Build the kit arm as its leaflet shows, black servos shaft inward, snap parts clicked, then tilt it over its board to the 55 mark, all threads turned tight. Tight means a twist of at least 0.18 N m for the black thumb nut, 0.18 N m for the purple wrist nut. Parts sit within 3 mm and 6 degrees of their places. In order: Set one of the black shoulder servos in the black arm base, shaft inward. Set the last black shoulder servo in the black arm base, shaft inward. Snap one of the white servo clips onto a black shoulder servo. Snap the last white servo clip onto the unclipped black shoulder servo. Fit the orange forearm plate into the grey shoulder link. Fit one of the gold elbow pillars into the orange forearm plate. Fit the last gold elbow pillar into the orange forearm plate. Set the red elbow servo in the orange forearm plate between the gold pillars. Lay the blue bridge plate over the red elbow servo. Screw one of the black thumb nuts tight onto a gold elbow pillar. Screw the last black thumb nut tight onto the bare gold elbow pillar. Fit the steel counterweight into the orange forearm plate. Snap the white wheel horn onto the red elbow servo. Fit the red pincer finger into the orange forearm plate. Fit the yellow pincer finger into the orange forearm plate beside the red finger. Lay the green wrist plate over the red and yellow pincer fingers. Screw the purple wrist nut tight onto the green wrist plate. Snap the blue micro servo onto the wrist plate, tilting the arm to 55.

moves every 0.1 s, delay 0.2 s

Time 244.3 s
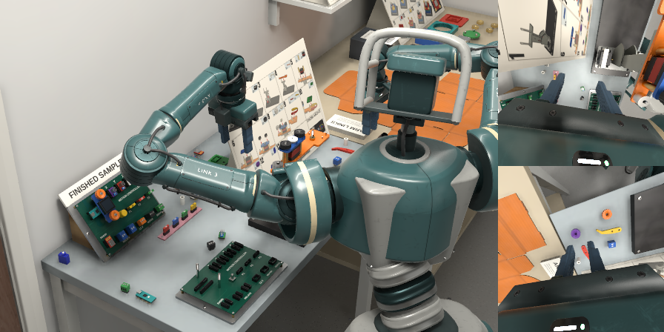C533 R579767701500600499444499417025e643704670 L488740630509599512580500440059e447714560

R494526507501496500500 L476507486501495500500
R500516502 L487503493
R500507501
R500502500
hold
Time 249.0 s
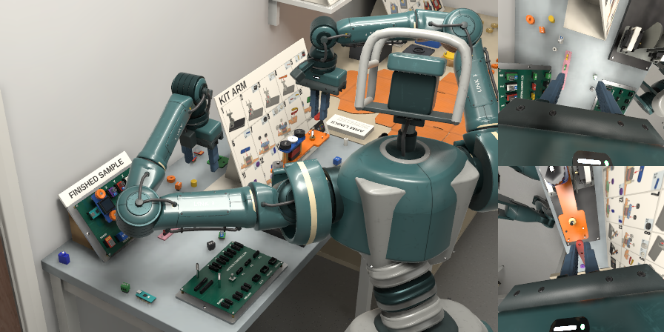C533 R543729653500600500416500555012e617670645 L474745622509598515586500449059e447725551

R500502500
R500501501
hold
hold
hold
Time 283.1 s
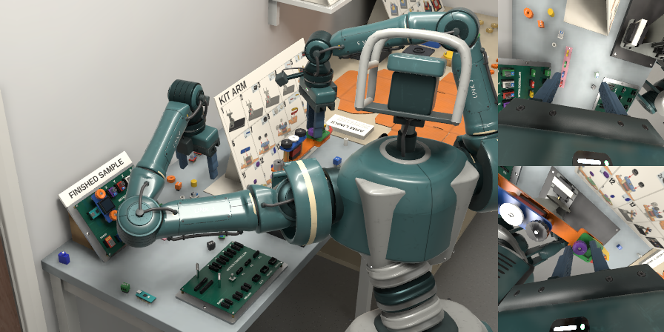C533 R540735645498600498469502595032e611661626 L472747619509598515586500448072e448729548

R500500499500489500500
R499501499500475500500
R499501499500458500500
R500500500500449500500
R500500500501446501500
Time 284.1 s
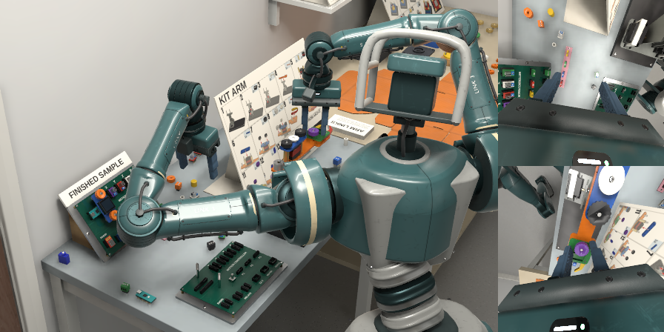C533 R540735644499600498400499496032e614669642 L472747619509598515586500448072e448729548

R500501499500445501500
R500501500500445501500
R500500500501445500500
R500500499501444500500e498514512
R499500499500445501500
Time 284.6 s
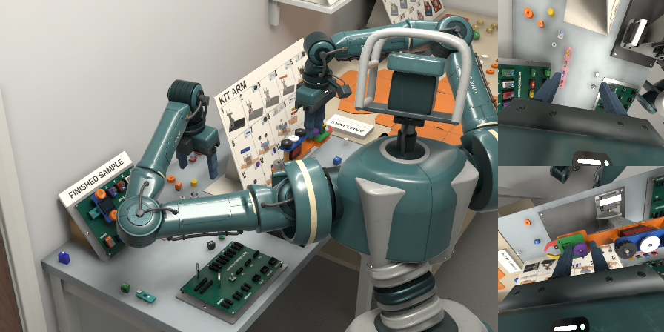C533 R540735645499600498461498408032e615680654 L472747619509598515586500448072e448728547

R499500500500446501500
R500500500500445500500
R500500499500445500500e497514508
R500500499500445501500
R500500500501445501500
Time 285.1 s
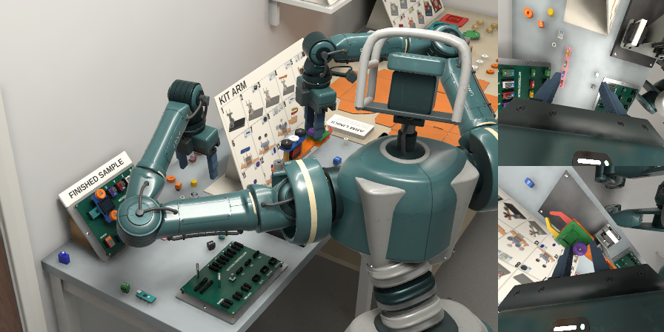C533 R540735644499600498551499414032e613687659 L472747619509598515586500448072e448728547

R500500500501446501500
R499500499500445500500
R499500499500445500500e495512505
R500500500501445500500
R500500500501446501500e499503501
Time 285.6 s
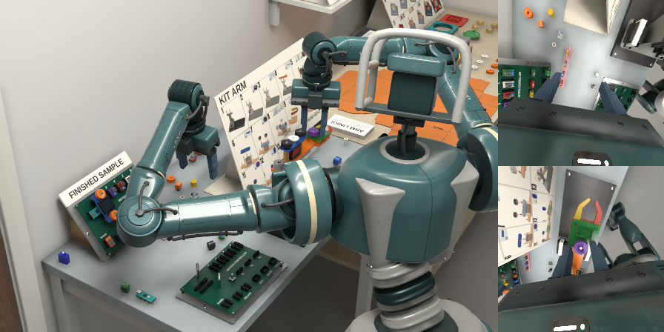C533 R539735644499600498600502510032e611696664 L472747619509598515586500449072e448728548

R500500500500445500500e500501500
R500500501501445500500e500501500
R500500500500457500500e501497499
R500500500500479500500
hold
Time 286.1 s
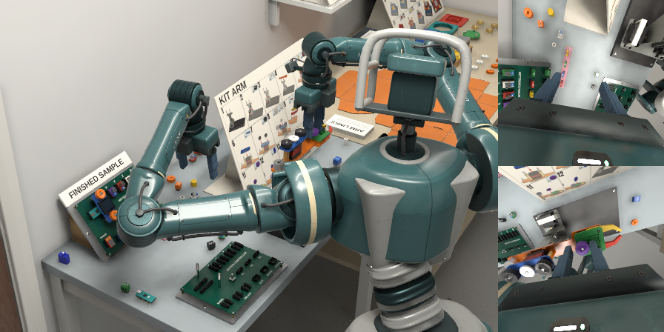C533 R539735644499600498549502587032e610697664 L472747619509598515586500448072e448728548

hold
R500500500500500500482
hold
hold
hold
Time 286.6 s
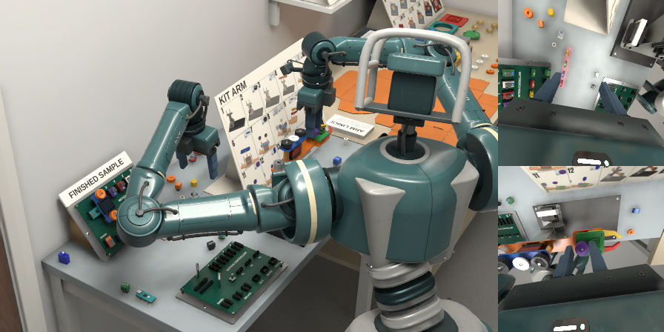C533 R539735645499600498545502589024e611696664 L472747619509598515586500448072e448728548

R500501499500512500500
R500501499499533500500
R500501499499548500500
R500501499500552500500e505485493
R500501499499552500500
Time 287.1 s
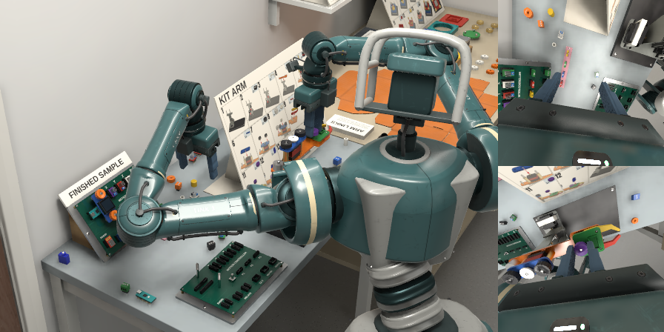C533 R539735645499600498577502563023e611694663 L472747619509598515586500448072e448728548

R500501499499552499500
R500501499499552499500e503485491
R500501499499553500500
R500501499500553500500
R501501500500552499500
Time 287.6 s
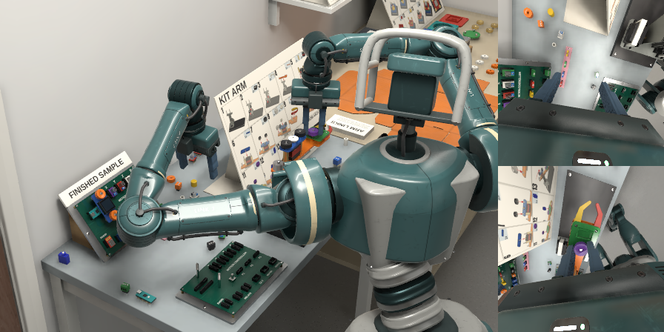C533 R539735645499600498596501471023e614686658 L472747619509598515586500448072e448728548

R501501500499552500500e503484488
R501501500500552500500
R501501500500553499500
R501501500500553499500
R501501500500552499500e500483484
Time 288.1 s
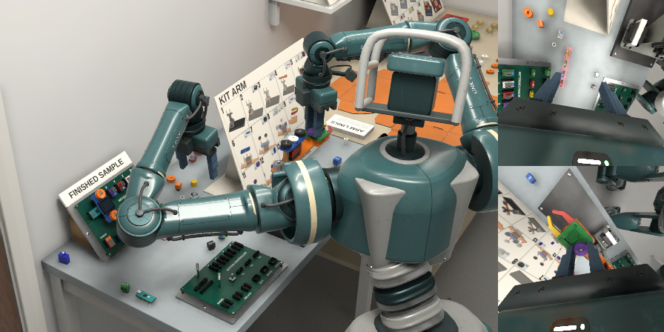C533 R539735644498600498529498404023e615678652 L472747619509598515586500449072e448729548

R501501501500553499500
R501501501500552499500
R501501501500552499500e498486480
R501501501500552499500
R502501501500552499500
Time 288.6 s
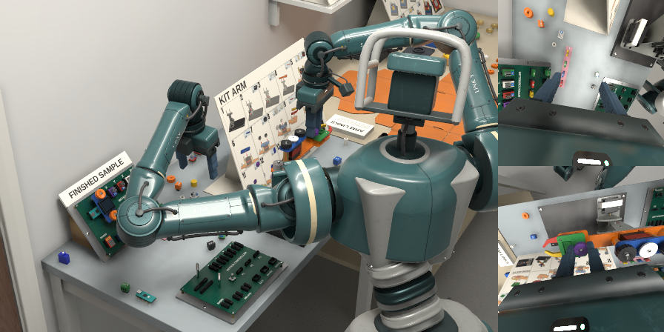C533 R539735644498600498437497423023e615670643 L472747619509598515586500448072e448728547

R502501502500552499500
R502501502500553499500
R501500502500552498500e495491483
R501500501500552498500e496496491
R501500501500552499500e499499498
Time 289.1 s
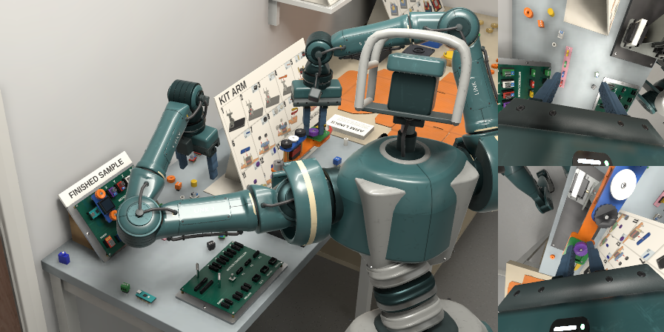C533 R539735644498600497400498510023e613664633 L472747619509598515586500449072e448728548

R501500501500552498500e499500499
R502500501500553498500e498498495
R502500502500553499500
R502500502500540499500
R502499502501519499500
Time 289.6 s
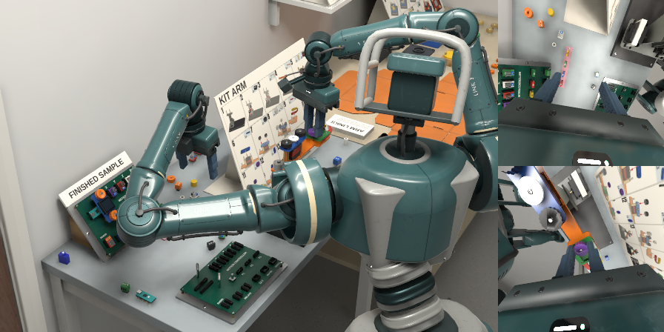C533 R539735644498600497453502588023e612662629 L472747619509598515586500449072e448728548

R501499501501505499500
hold
hold
R502499501501500500510
R502499501501500500509
hold
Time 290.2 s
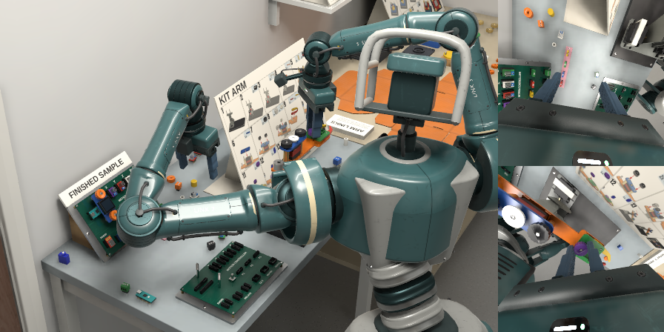C533 R539735644498600497469502595023e611661627 L472747619509598515586500448072e448728548

hold
R499500500500495499500
R499500500500488500500
R499501500500475500500
R500501499500458500500
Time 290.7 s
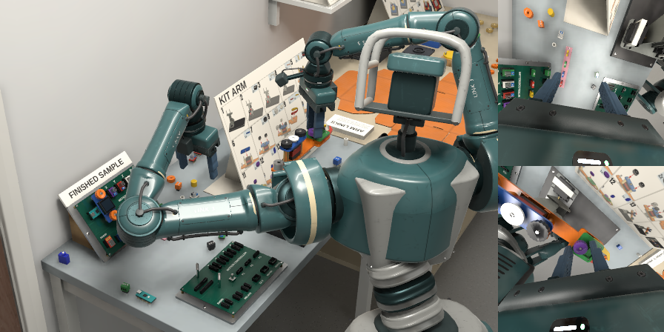C533 R539735644499600498465502594032e611662628 L472747619509598515586500448072e448728548

R499500499500448501500
R500500500500446501500
R500500500501445501500
R500500500501445501500
R499500499500445500500
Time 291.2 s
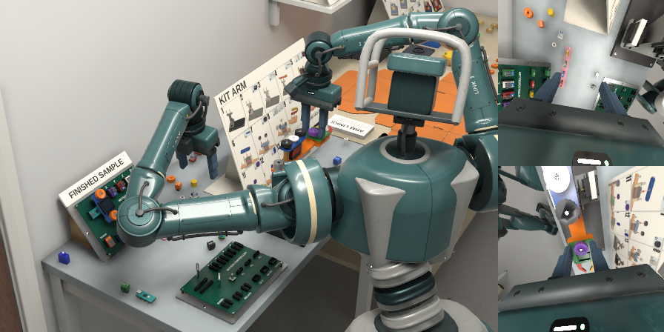C533 R539735644499600498407500536032e614668640 L472747619509598515586500448072e448728548

R499500499500445500500e501514517
R500500499500445501500
R500500499500445501500
R500501500500445501500
R499501500501445501500
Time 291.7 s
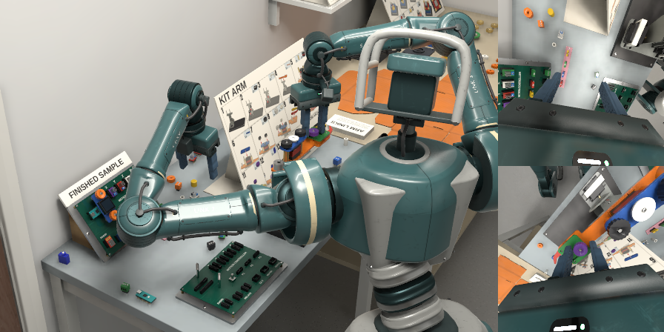C533 R539735644499600498421497438032e615676651 L472747619509598515586500449072e448728548

R500500500501446501500e498513511
R500500500500446500500
R500500499500445500500
R499500499500445501500
R499500499501445501500
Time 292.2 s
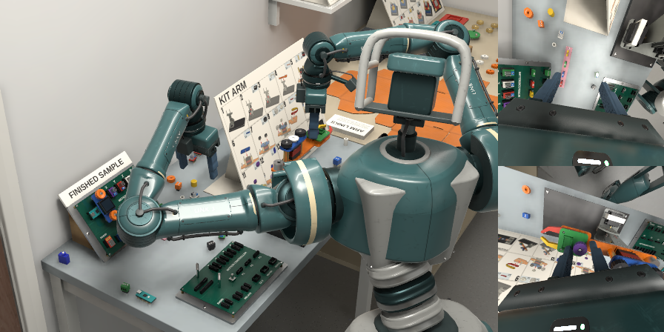C533 R539735644499600498511498401032e614685658 L472747619509598515586500448072e448728548

R500500500501445501500e498513508
R500500500500445500500
R500500500500446500500
R500500499501445500500
R500500499501445501500
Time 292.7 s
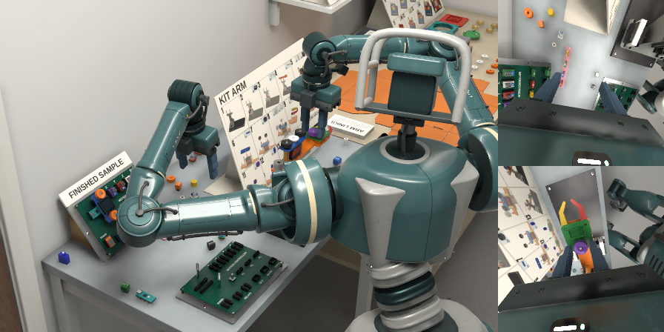C533 R539735644499600498591500459032e612693663 L472747619509598515586500448072e448728548

R500500500500445500500e496511504
R500500500500446500500e499501500
R500500500501446500500e500500500
R500500500501445501500e501497499
R500500500500457500500e501497499
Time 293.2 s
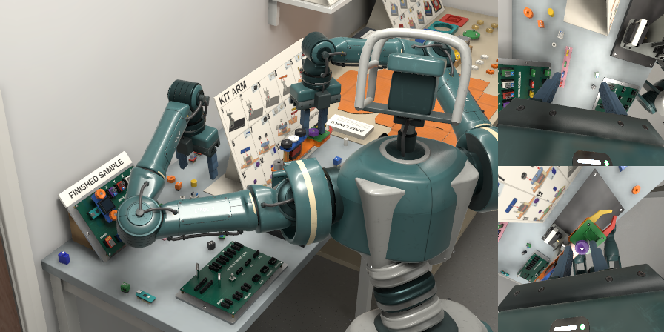C533 R539735644499600498582502557032e610697664 L472747619509598515586500448072e448728548

R500500500500479500500
hold
hold
R500500500500500500482
hold
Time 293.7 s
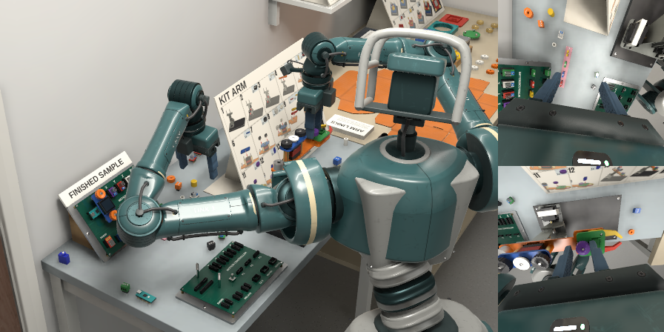C533 R539735644499600498545502589032e610697664 L472747619509598515586500448072e448728548

hold
hold
R499501499500512500500
R499501499499533500500
R499501499499547500500e504487494
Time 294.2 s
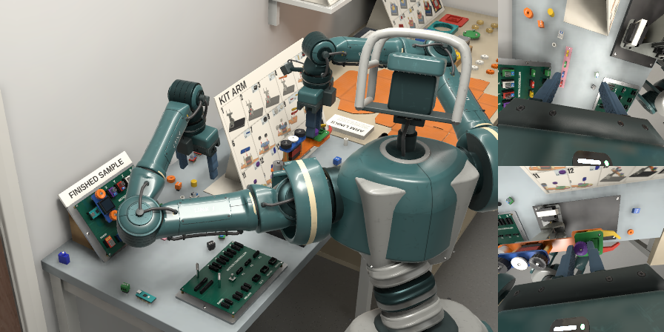C533 R539735645499600498545502589023e610697664 L472747619509598515586500448072e448728548

R500501499499552500500
R500501499499553500500
R500501499499552500500
R500501500499552500500e504485492
R500501500499553500500
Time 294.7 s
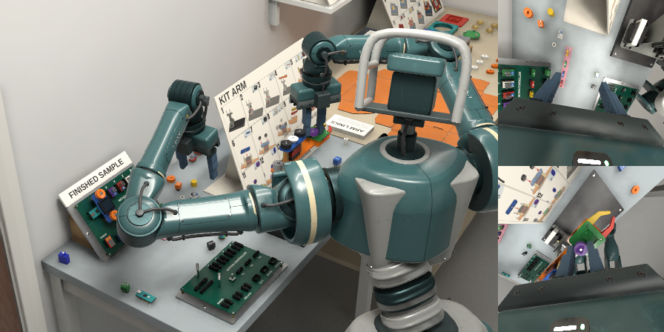C533 R539735644499600498598502520023e612690661 L472747619509598515586500449072e448729548

R500501500500552500500
R500501500500553499500
R500501500500552499500e503484488
R501501500500553499500
R501501500500552499500
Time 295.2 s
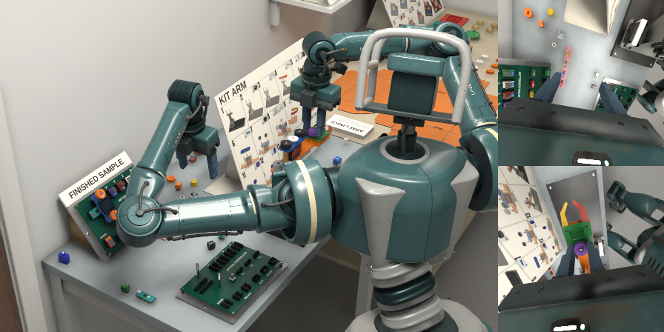C533 R539735644499600498571499429023e614681655 L472747619509598515586500448072e448728548

R501501501500553499500e501484485
R501501501500552499500
R501501501500552499500
R501501501500552499500e499484481
R501501501500552499500
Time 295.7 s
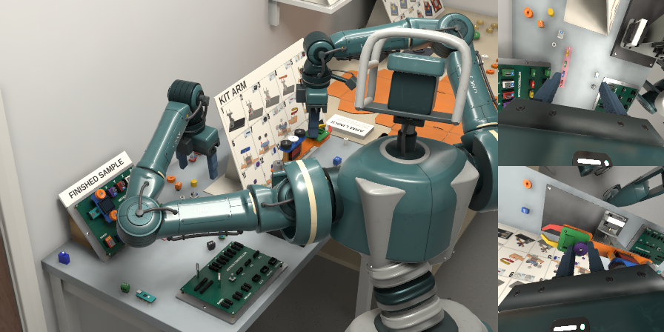C533 R539735644498600498480498402023e615673647 L472747619509598515586500449072e448728548

R501501501500553499500
R501501501500553499500
R501501501500553499500e495487477
R501500501500552499500
R501500501500553499500e495492483
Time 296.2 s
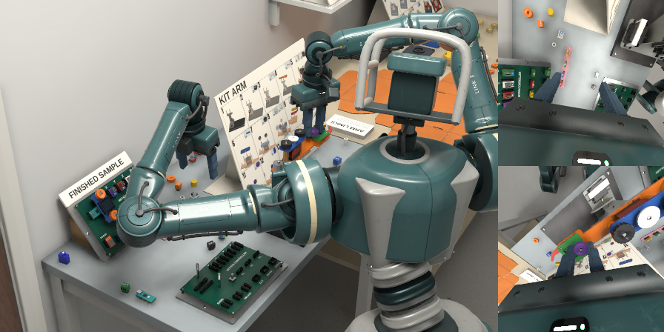C533 R539735644498600498408497462023e613666637 L472747619509598515586500449072e448728548

R501500501500553499500e498497493
R501500501500552499500e499499497
R501500501500552499500e499500500
R501500501500551499500e499499498
R501500502500552499500
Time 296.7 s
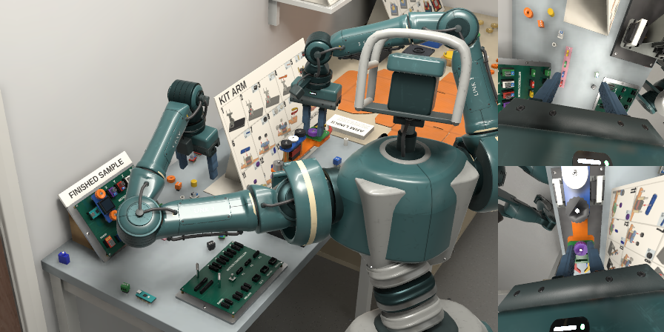C533 R539735644498600498417500556023e612663632 L472747619509598515586500448072e448728548

R501500502500541499500
R501500502500520499500
hold
hold
R501500502501500499510
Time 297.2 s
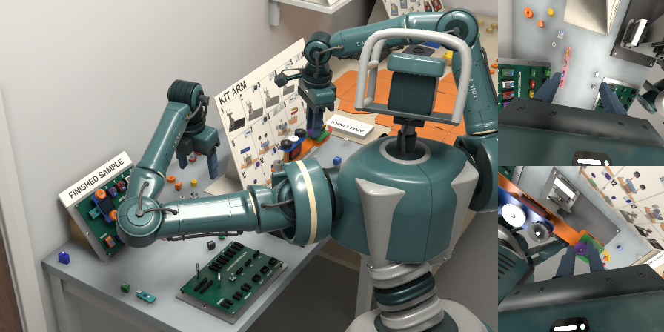C533 R539735644498600497469502595023e611662628 L472747619509598515586500448072e448728548

R501500502501500499509
hold
R500499499500499500500
R500499499500498500500
R500500499500492500500
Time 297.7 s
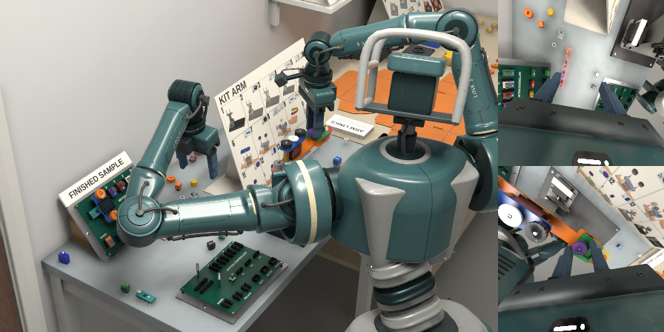C533 R539735645499600498469501595032e611662627 L472747619509598515586500448072e448728548

R499501500500483500500
R499500499500466500500
R499500499500452501500
R500500500500447501500
R500500500500446500500
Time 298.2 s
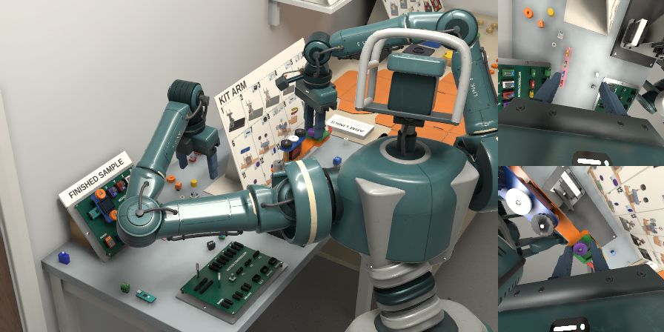C533 R539735644499600498436501577032e613664634 L472747619509598515586500448072e448728548

R499500499501445501500
R499500499500445501500e503512519
R500500500500445500500
R500500500501445501500
R500501499500445501500
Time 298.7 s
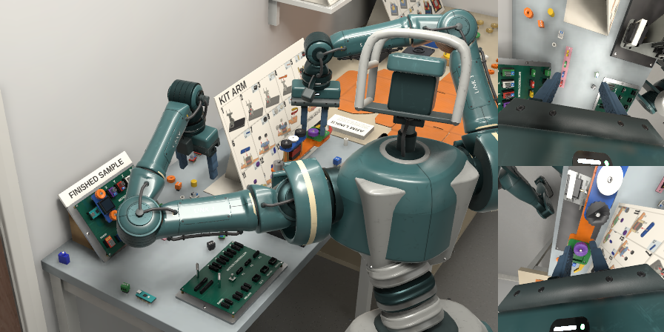C533 R539735644499600498401498485032e614672646 L472747619509598515586500449072e448728547

R500500499500445500500
R500500500500445501500
R500500500500446501500e499514512
R500500500501445501500
R499500499501444501500
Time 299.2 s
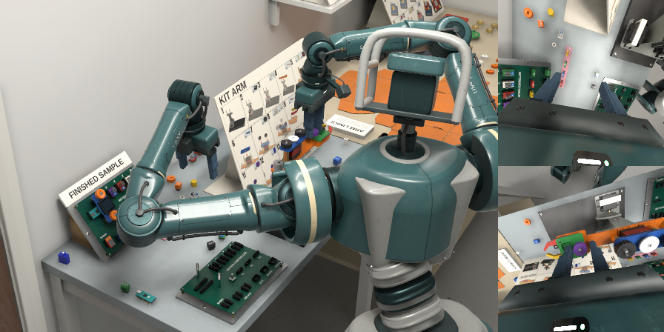C533 R539735644498600498461497408032e614681655 L472747619509598515586500449072e448728547

R500501500500445500500
R500501500500446500500
R499500499501445501500e496513508
R499500499501445501500
R500500499500445500500
